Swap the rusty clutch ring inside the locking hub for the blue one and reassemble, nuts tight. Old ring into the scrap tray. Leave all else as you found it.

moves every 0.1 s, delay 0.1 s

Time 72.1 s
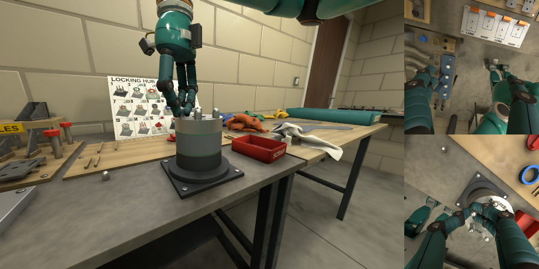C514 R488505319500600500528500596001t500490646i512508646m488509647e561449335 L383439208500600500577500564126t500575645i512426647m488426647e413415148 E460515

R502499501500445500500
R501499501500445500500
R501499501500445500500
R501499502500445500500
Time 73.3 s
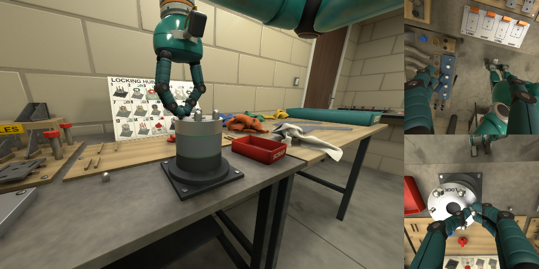C514 R489505320500600500420500440001t500491646i512508647m488508647e561455336 L383440208500600500577500564126t500575645i512426647m488426647e413415148 E460515

R498498501501445500500
R498498500501445500500e497502501
R498498500500445500500
R498497500500445500500
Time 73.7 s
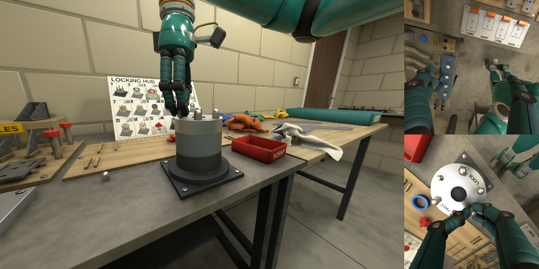C514 R489504320500600500490500400001t500491646i512508647m488508647e560457337 L383439208500600500577500564126t500575645i512426647m488426647e413415148 E460515

R498498499500445500500
R499498499500445500500e497502500
R499500499500445499500
R499500499501445500500
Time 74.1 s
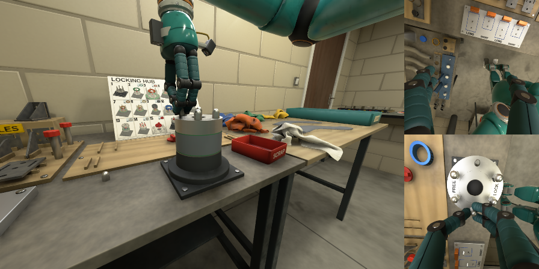C514 R488504320500600500567500426000t500491645i512508647m488509647e559459337 L383439208500600500577500564126t500575645i512426647m488426647e413415148 E460515

R500501498500445500500
R500499499500449500500
R500499499500468500500e499500500
hold
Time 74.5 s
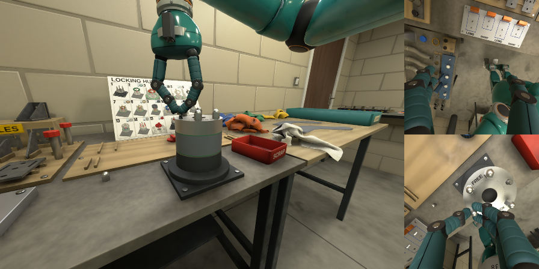C514 R488504319500600500600500493000t500491645i512508647m488509647e558461338 L383439208500600500577500564126t500575645i512426647m488426647e413415148 E460515

R500500500
R500500500500500500500i500492496
hold
R500497500t500509496
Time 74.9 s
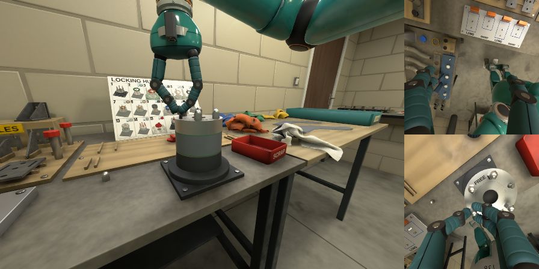C514 R488504319500600500600500497000t500491645i512508646m488509647e558461338 L383439208500600500577500564126t500575645i512426647m488426647e413415148 E460515

R499493500500501500500t500508496i500493497m500494497
R495488499500506500500t500508497i500494498m500494498
R491486497500515500500
R488490496500529500500t500507497
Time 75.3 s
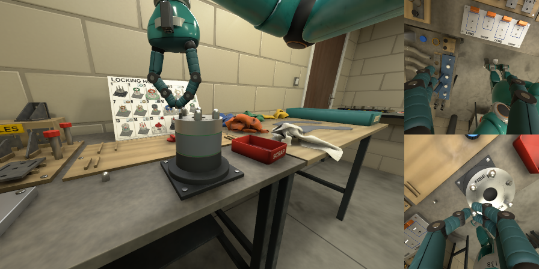C514 R486500319500600500600500490001t500491645i512508646m488509647e557460338 L383439208500600500577500564126t500575645i512426647m488426647e413415148 E460515

R486496495500541500500
R484499494500547500500
R482501494500548500500m500494498e482494499
R481504494500548500500e483494499
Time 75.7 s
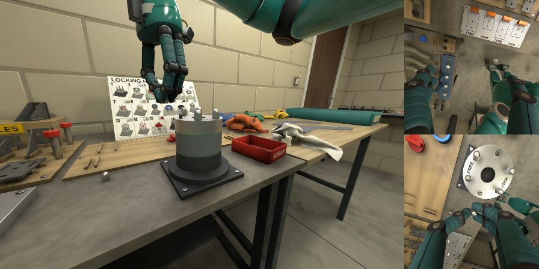C514 R480498317500600500575500434001t500491646i512508647m488509647e550458338 L383439208500600500577500564126t500575645i512426647m488426647e413415148 E460515

R480509494500548500500e482498499
R478518492500548500500
R474526490500549501500
R474534489500549501500
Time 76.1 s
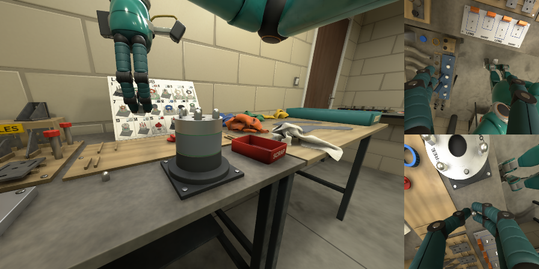C514 R470504314500600500512500401001t500491646i512508647m488509647e541457337 L383439208500600500577500564126t500575645i512426647m488426647e413415148 E460515

R474536490500548501500
R475536490500548500500
R476536490499547500500e477515495
R480536491500541501500
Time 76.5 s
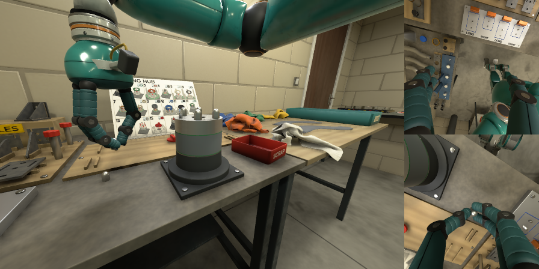C514 R459520309501600500443500418001t500491646i512508647m488509647e529465336 L383439208500600500577500564126t500575645i512426647m488426647e413415148 E460515

R485534494500533501500
R492529497500522500500
R498521499500512500500
R500515499
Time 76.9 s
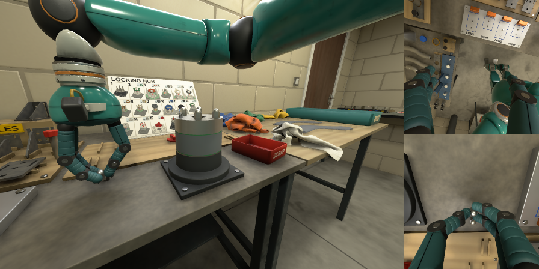C514 R454533307501600500414501449001t500491646i512508647m488509647e523472334 L383439208500600500577500564126t500575645i512426647m488426647e413415148 E460515

R500510500500501501500
R500507500
R501505500
hold
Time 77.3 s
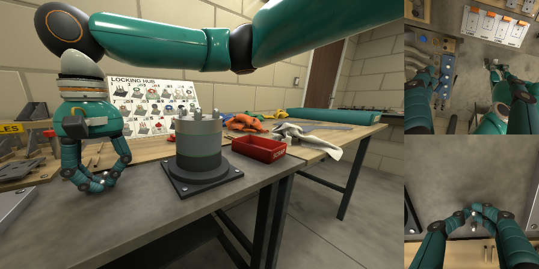C514 R454538307500600500413500451001t500491646i512508647m488509647e523475334 L383439208500600500577500564126t500575645i512426647m488426647e413415148 E460515

hold
Rt500505498i500495498m500496498
Rt500502499i500498499m500499499
Rt500499500i500501500m500501500
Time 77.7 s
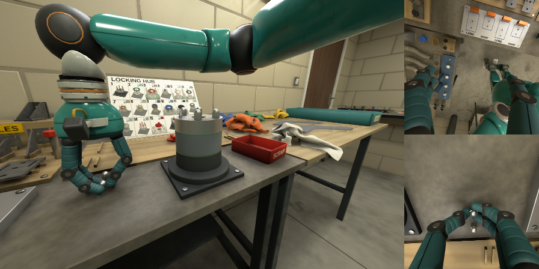C514 R454538307500600500413500451001t500491646i512508647m488509647e523475334 L383439208500600500577500564126t500575645i512426647m488426647e413415148 E460515

Rt500498500i500502500m500502500
Rt500497500i500504500m500503500
Rt500496500i500505500m500505500
Rt500493500i500508500m500508500
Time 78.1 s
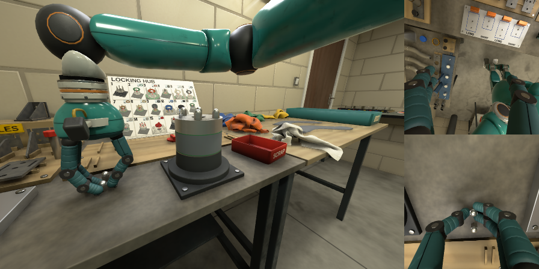C514 R454538307500600500413500451006t500488646i512511647m488511647e523475334 L383439208500600500577500564126t500575645i512426647m488426647e413415148 E460515

Rt500492500i500506500m500506500
Rt500493500i500503500m500503500
hold
R499498500t500500499m500499500
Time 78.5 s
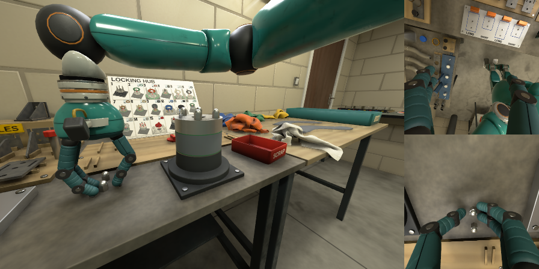C514 R454538307500600500413500451020t500480646i512517647m488517647e523475334 L383439208500600500577500564126t500575645i512426647m488426647e413415148 E460515

R500485500500504500500t500501500i500499500
R501470501500511500500t500505499i500497499m500496499
R504462502500525500500t500502501i500499500m500499500
R508462503500539500500t500501500e507477502
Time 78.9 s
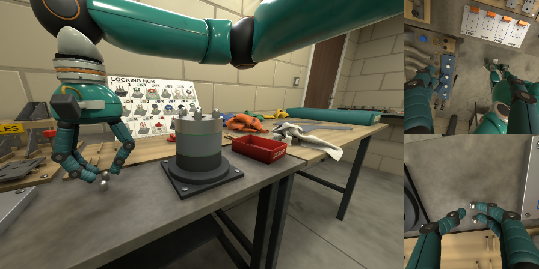C514 R454529307499600500407500463016t500482645i512516646m488516647e523472334 L383439208500600500577500564126t500575645i512426647m488426647e413415148 E460515

R512468505500547499500i500501500m500501500e511478503
R514474506499549499500i500501500m500501500e514483503
R517478507499549500500e517486504
R518477508500550500500e518484503
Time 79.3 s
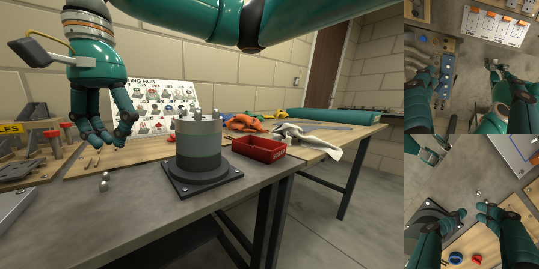C514 R459516309500600500405500532017t500482645i512516646m488516647e528463335 L383439208500600500577500564126t500575645i512426647m488426647e413415148 E460515

R519477507500550500500
R519475507500550500500
R519478508500550499500
R519478510500550499500
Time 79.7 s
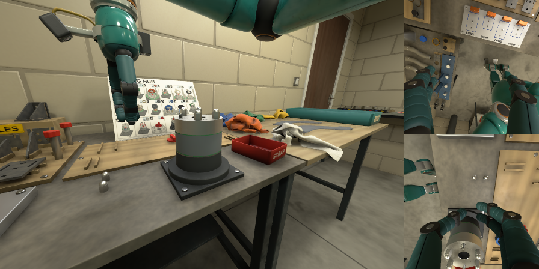C514 R468506313500600500453500588017t500482645i512516646m488516647e537456336 L383439208500600500577500564126t500575645i512426647m488426647e413415148 E460515

R522481512500550500500
R526485516500549500500e532485499
R531491523500548500500
R535497529500547500500
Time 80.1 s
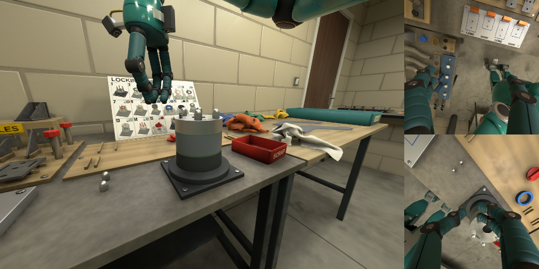C514 R478498319500600500526500597017t500482645i512516646m488516647e548450336 L383439208500600500577500564126t500575645i512426647m488426647e413415148 E460515

R537501531500547500500
R534502530500544500500
R526504523500533500500
R517506515500520499500
